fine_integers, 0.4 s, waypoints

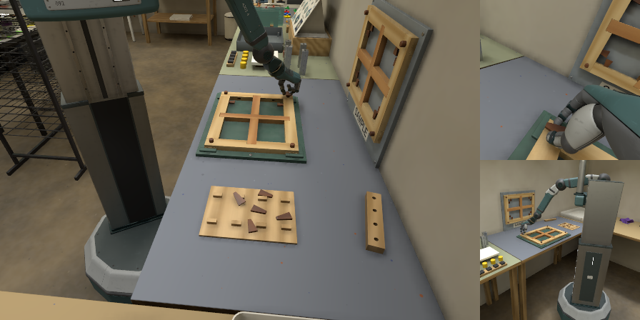R 67 687 850, -31 18 -93, 48 88 1, 5, tips 15 32 124, 16 60 125, 7 44 73. Base. Camera 988 24 1366, -71 34 -62, 43 90 1
6747,68716,84983,-6840,-26986,-1351,459,1528,3228,12392,1554,5997,12545,658,4377,7335,0,0,0

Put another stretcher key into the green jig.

6744,68737,85258,-6827,-26980,-1342,274,1535,3318,12353,1558,5755,12478,656,4369,7294,-40,0,5
